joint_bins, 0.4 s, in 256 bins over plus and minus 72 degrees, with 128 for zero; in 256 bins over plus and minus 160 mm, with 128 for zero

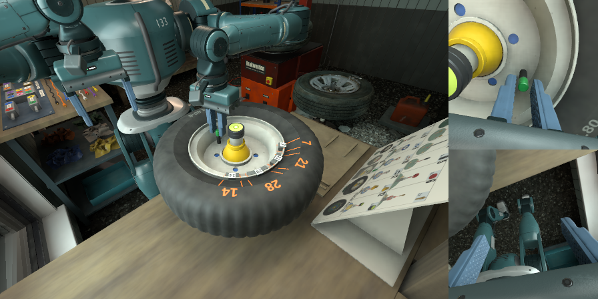R joints 106 49 -77 134 -64 100 -91, 282 -158 291, 0 0 -100, -1 -100 0, 90. L joints 94 27 -87 111 -85 93 -164, 385 58 203, 0 0 -100, -93 -37 0, 20. Torso joints 436. Base. Camera 780 -166 526, -64 39 -66, 56 83 -6

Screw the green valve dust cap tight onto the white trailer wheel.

128 128 128 128 128 128 128 210 128 128 128 128 128 128 148 45 128 128 128 128
